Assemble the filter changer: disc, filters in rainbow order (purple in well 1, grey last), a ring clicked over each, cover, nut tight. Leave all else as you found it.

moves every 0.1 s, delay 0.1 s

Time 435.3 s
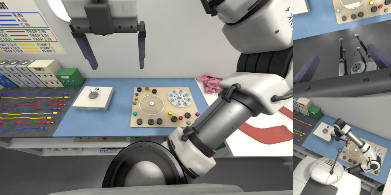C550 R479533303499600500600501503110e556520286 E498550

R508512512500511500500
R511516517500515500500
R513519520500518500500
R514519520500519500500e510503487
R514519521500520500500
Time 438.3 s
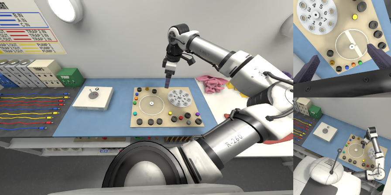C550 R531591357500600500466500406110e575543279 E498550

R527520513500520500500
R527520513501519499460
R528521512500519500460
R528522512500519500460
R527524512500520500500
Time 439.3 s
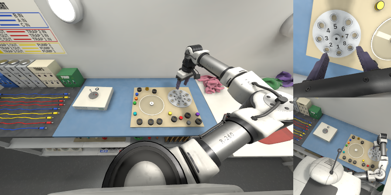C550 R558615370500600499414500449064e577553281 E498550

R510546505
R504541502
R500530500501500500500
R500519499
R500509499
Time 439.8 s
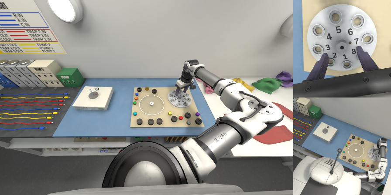C550 R562635372500600500410500457064e578563283 E498550

R500503500
hold
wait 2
R501501496500500500477
R501502494
R501505495
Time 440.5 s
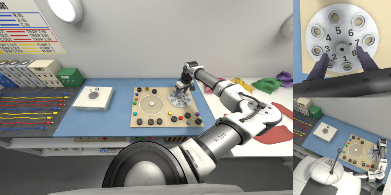C550 R562636371500600500410500457064e579564283 E498550

R500507498
R500510499
R500511500
R500510500
R500507500
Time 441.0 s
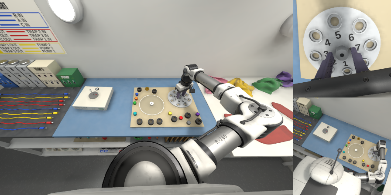C550 R562640370500600500410500457041e579566282 E498550

R500504500
hold
hold
R500500500500501500473
hold
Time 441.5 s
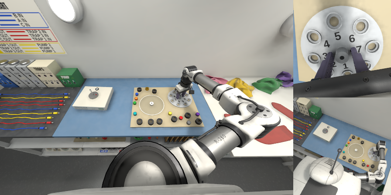C550 R562642370500600500410500457041e579567282 E498550

hold
hold
hold
hold
R499499500500499500500
R497492500500498500500
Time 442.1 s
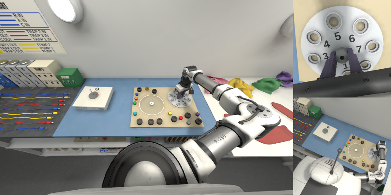C550 R562642370500600500409500458025e579567282 E498550

R493484500500496500500
R481478500500491500500
R468477500500486500500
R459481500500482500500
R457487500500480500500
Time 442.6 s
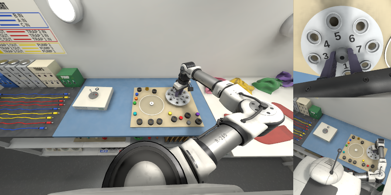C550 R555635370500600500415500447025e578563283 E498550

R458491500500480500500
R457492500500480500500
R458492500500480500500
R457493500499480500500
R458492500499481500500
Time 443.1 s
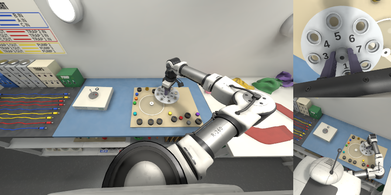C550 R533630370500600500439500421025e574560290 E498550

R457492500500481501500
R457492499500480501500
R457493499500480500500
R458493500500480500500
R457492500500481500500
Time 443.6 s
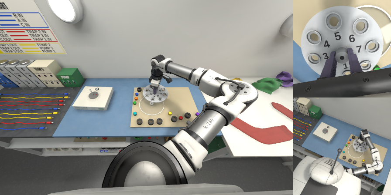C550 R511627369500600500470500405025e568558299 E498550

R458492500500481501500
R458492500500480500500
R458493500500480500500
R457492500500480500500
R457492500500481501500
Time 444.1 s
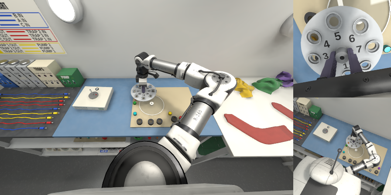C550 R490623369500600500504500400025e558557310 E498550

R457492500500481501500
R458493499500480500500
R458493499500480500500
R458493500500480500500
R457492500500481500500
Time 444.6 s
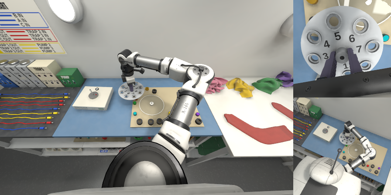C550 R468619369500600500538500407025e544557320 E498550

R457492500500481500500
R457492500500480500500
R458492500500480501500
R457492499501480501500
R458493499501481500500
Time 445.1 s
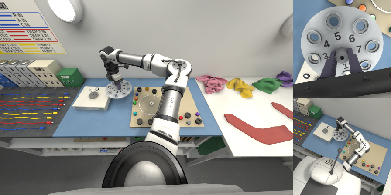C550 R447616369500600500567500426025e527557328 E498550

R457493500500480500500
R458493500500480500500
R457492500500480500500
R458492500500481500500
R457492500500481500500
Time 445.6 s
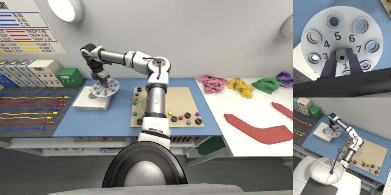C550 R425612369500600500589500454025e508557333 E498550

R458494499500481500500
R458496499501481500500
R462501500501482501500
R468506500500485501500
R480510500500490500500
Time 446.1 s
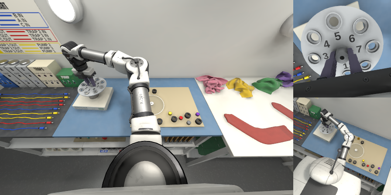C550 R404610369500600500599500485025e487558333 E498550

R490510500
R497506500
R499502500500500500500
hold
hold
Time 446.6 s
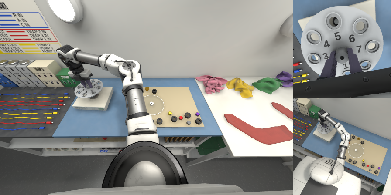C550 R398614369500600500600500494025e481560332 E498550

hold
R500500499
R500502498
R500504497
R500505498
R500505499
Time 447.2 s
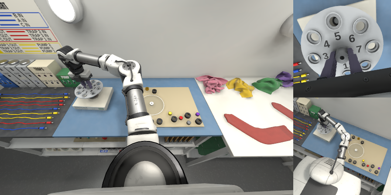C550 R398615368500600500600500495025e481561333 E498550

R501505500
R501505500
R501505500
R500505500
R500506500
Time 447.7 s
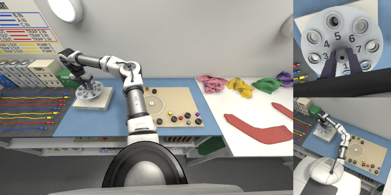C550 R398618368500600500600500494025e482562333 E498550

R500506500
R500506500
R500505500
R500505500
R500505500
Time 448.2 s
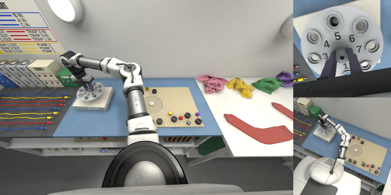C550 R398621368500600500600500494025e482564333 E498550

R500505500
R500505500
R500505500
R500506500
R500506500
